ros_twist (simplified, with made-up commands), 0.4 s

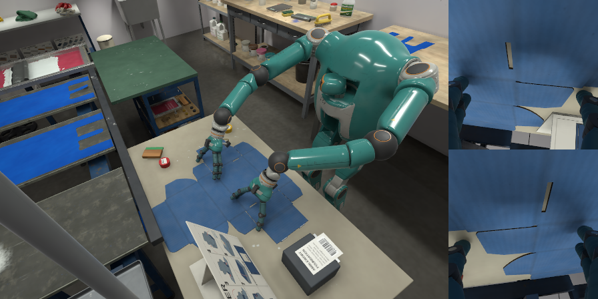R 742 -104 22, 51 15 -85, -12 99 10, 126, tips 0 -75 145, 12 74 147, -12 74 147. L 720 169 21, 53 -6 -85, -2 100 -9, 126, tips 0 75 145, 12 -74 147, -12 -74 147. Base. Camera 979 591 817, -31 -65 -69, -86 50 -9

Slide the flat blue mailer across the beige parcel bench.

right_twist: {linear: {x: -0.058, y: 0.018, z: 0.007}, angular: {x: 0.00, y: 0.07, z: -0.08}}
right_gripper: {position: 0.126}
right_thumb: {thumb_x: 0.000, thumb_y: 0.000, thumb_z: 0.000}
right_index: {index_x: 0.000, index_y: 0.000, index_z: 0.000}
right_middle: {middle_x: 0.000, middle_y: 0.000, middle_z: 0.000}
left_twist: {linear: {x: -0.025, y: 0.001, z: 0.007}, angular: {x: 0.00, y: 0.07, z: -0.08}}
left_gripper: {position: 0.126}
left_thumb: {thumb_x: 0.000, thumb_y: 0.000, thumb_z: 0.000}
left_index: {index_x: 0.000, index_y: 0.000, index_z: 0.000}
left_middle: {middle_x: 0.000, middle_y: 0.000, middle_z: 0.000}
cmd_vel: {linear: {x: 0.000, y: 0.000}, angular: {z: 0.000}}
